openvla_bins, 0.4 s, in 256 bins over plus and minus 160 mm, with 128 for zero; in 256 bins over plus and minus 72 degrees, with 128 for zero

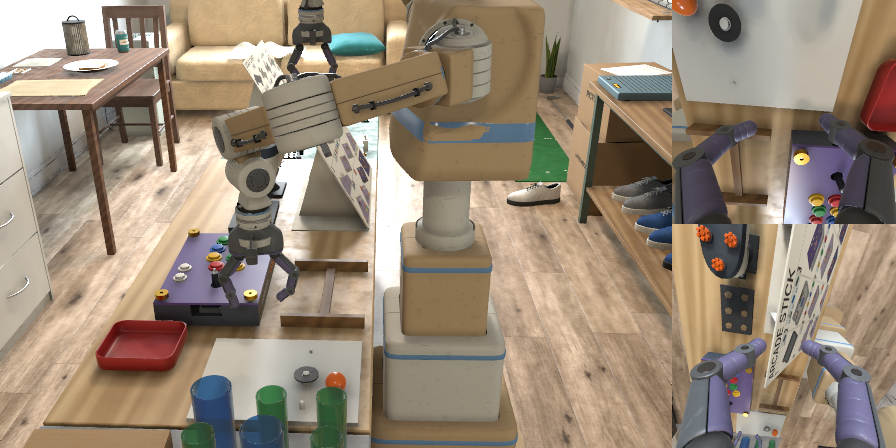R -54 -339 1702, 2 91 42, 100 -6 7, 38, tips 0 -27 146, 0 27 147. L -132 131 1233, 3 90 43, -100 5 -4, 65, tips 0 46 146, 0 -35 137. Base. Camera 749, -2 -90 -43

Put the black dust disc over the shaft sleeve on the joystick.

128 128 127 128 128 128 76 128 128 128 128 128 128 167 167 88 127 108 119 102 128 121 120 128 129 127 128 128 128
